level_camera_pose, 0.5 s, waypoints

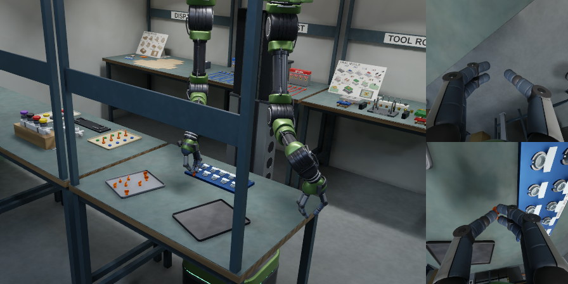R -56 825 1718, 17 99 -2, 66 -10 75, 0, tips 0 -8 146, 12 8 147, -12 7 147. L 406 816 1359, 0 100 0, 98 0 20, 24, tips 0 21 145, 12 -20 147, -12 -20 146. Base. Camera 1727, 2 37 93, 100 -4 0
R486706679517599498566490575000t500500500i500500500m500500500 L602704590500600500598500520024t500500500i500500500m500500500 B500500500

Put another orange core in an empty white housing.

R526709675525597496556489582000t500506498i500494498m500494498 Lt500499500i500499500
